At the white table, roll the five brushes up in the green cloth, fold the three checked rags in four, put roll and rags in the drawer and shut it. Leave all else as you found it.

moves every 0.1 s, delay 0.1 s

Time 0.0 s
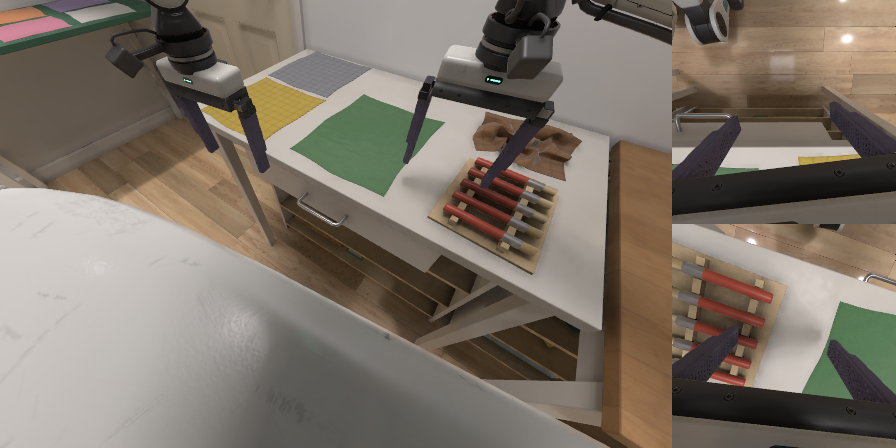C556 R552571328500600500412500547128e590514264 L450579348500600500412500547128e391500302 E527556

hold
E491497
E469490
E436479
E403468
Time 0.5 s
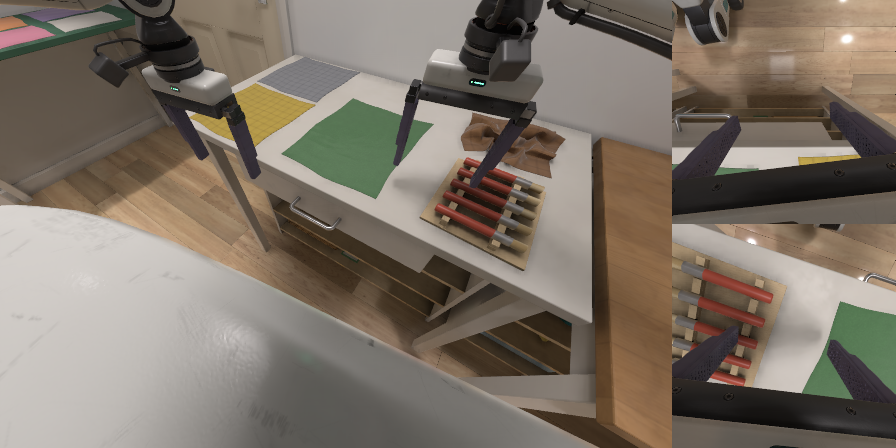C554 R541572333500600500407500537128e586514274 L437580341500600500407500537128e384501289 E521554

E377459
E362453
E359452
E369456
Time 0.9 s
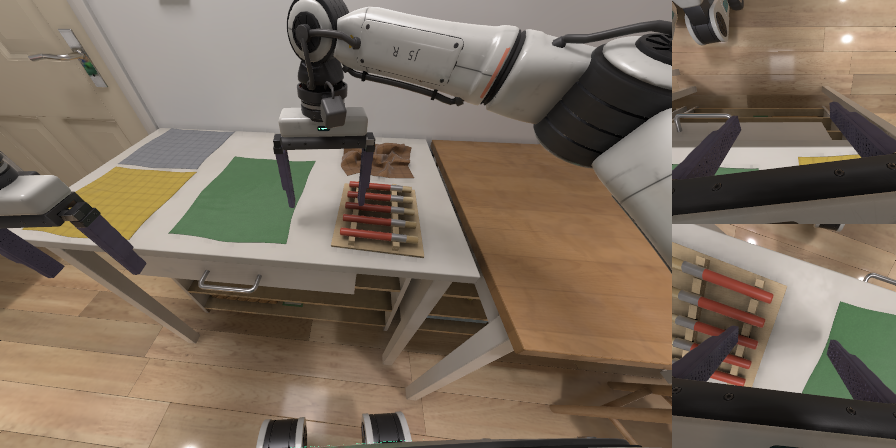C543 R480575336500600500402500481128e550518311 L389583287500600500402500481128e372504215 E488543

E392464
E425475
hold
hold
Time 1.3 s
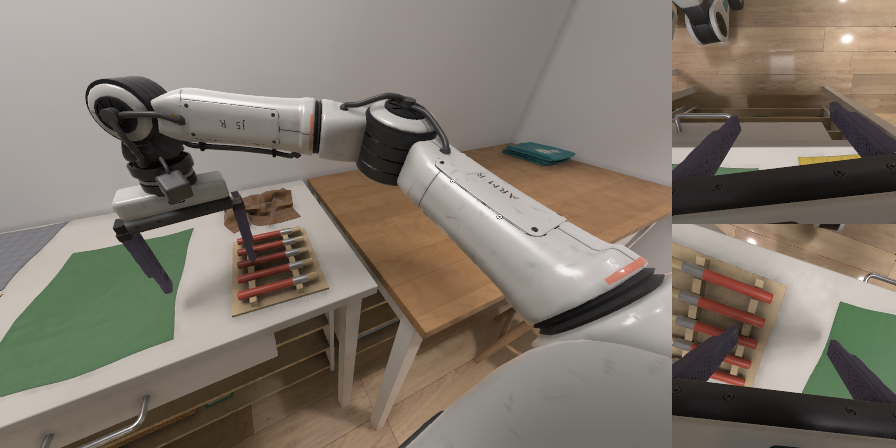C535 R443578320500600500416500447128e517520322 L376586241500600500416500446128e386507167 E467536

hold
hold
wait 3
R500499500 L500499500
R500494500e500494500 L500494500e500494500
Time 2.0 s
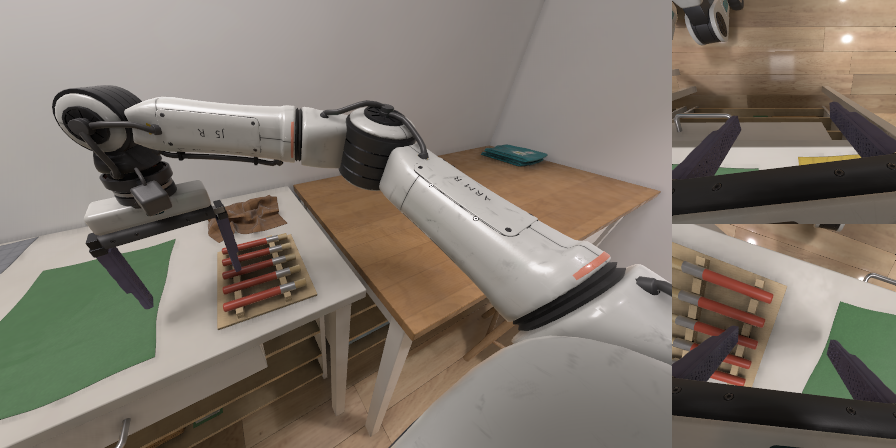C535 R440578317500600500417500444128e514521323 L375586236500600500418500443128e389507163 E465535

R500486500e500486500 L500486500e500485500
R500479500e500479500 L500479500e500480500
R500475500e500477499 L500475500e501478500
R500476500e500478499 L500476500e501479500
